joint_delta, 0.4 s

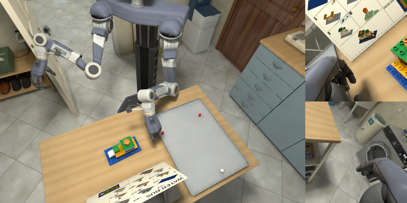R joints -8 64 64 103 -28 -108 -67, 470 -400 1041, 0 0 -100, 100 0 0, 96, tips 15 -12 123, 21 106 124, 4 106 125, -13 107 122, -28 104 102. L joints 30 27 -39 101 -13 -97 47, 517 276 934, 3 2 -100, -75 -66 -3, 13, tips 17 -27 106, 18 -66 107, 6 -44 74, -10 -41 66, -22 -39 59. Torso joints 619. Base. Camera 912 404 1845, -55 -18 -82, -36 93 4

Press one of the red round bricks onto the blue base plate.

R500500500499500502501500 L640351517588498611327498t500499501i500501501m500500499r500500500l500500500 B500500500
